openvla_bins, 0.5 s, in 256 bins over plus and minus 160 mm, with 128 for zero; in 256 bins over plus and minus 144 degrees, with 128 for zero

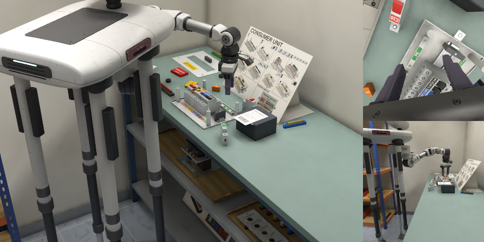R 197 -135 2139, 3 87 50, -28 48 -83, 61. Base. Camera 1077, -3 -87 -50

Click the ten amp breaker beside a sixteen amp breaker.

178 122 125 127 99 111 142 128 128 128
